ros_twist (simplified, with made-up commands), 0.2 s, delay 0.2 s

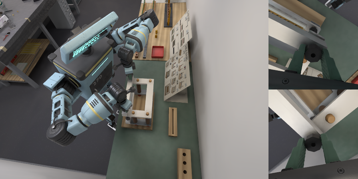R 406 -151 296, 0 0 -100, 100 -9 0, 31. L 303 76 295, 0 0 -100, -64 77 0, 31. Base. Camera 704 -377 1084, -34 40 -85, 85 52 -9

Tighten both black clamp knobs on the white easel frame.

right_twist: {linear: {x: 0.001, y: 0.000, z: 0.004}, angular: {x: 0.00, y: 0.00, z: -2.01}}
right_gripper: {position: 0.001}
left_twist: {linear: {x: 0.002, y: 0.003, z: -0.005}, angular: {x: 0.00, y: -0.02, z: -2.01}}
left_gripper: {position: 0.001}
cmd_vel: {linear: {x: 0.000, y: 0.000}, angular: {z: 0.00}}
